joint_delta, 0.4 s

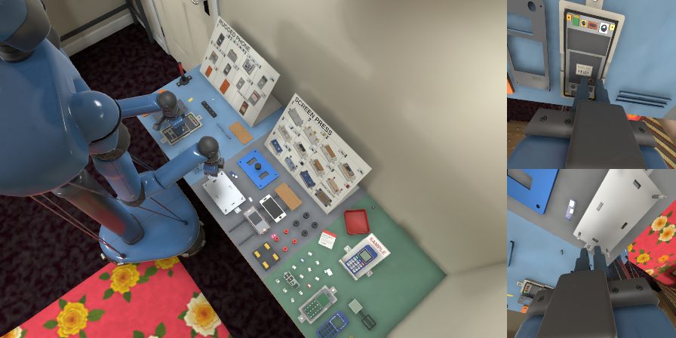R joints 11 -12 126 0 -112 35, 366 -265 93, -1 0 -100, -71 -70 1, 13. L joints -36 -5 110 -1 -104 36, 366 26 44, 0 0 -100, 1 -100 0, 15. Torso joints 748. Base. Camera 147 -804 1407, 25 32 -92, 79 -61 0

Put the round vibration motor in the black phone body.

L500499492500510499500 B500500500
